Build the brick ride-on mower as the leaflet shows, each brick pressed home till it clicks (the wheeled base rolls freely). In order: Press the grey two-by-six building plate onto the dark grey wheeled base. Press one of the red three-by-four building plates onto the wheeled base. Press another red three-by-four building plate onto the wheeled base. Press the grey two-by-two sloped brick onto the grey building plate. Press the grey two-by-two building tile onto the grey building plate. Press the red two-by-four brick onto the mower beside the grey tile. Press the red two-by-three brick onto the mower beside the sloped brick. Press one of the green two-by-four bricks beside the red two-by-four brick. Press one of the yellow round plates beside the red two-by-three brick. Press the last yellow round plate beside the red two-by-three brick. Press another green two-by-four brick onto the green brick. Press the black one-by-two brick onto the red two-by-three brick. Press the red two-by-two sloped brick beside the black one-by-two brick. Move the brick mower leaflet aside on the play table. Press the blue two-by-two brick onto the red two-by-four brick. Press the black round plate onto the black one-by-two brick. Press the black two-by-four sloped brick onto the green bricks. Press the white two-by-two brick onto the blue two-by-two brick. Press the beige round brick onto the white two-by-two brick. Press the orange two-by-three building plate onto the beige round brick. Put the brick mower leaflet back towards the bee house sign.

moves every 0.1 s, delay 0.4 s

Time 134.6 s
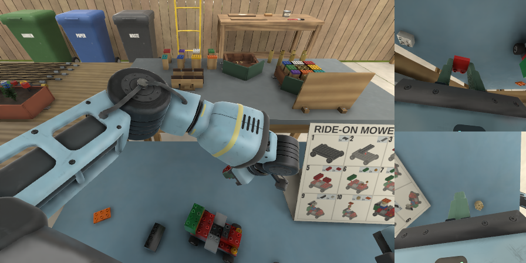C543 R585611262501600500486500401000e637542207 L525618320461585535434500425031e476541312 E520543

L497499454499488501500e516494489
L499511476499494501500
L500513491499497500500
hold
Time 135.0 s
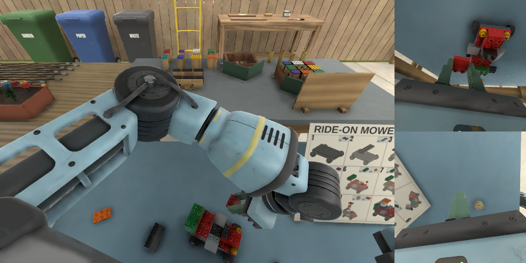C543 R585611263501600500486500401000e637542207 L524612295455585526452501412031e482538308 E520543

hold
hold
L502504498
L503508498
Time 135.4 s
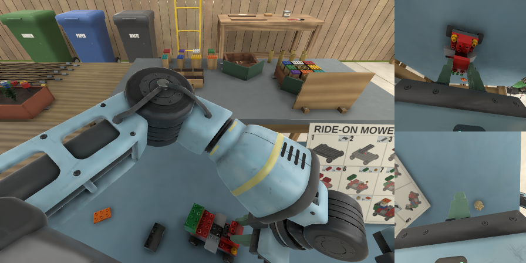C543 R585611262501600500486500401000e637542207 L523614285452585521460500408031e485539306 E520543

L502512498
L501514499
L500510500
L499505501
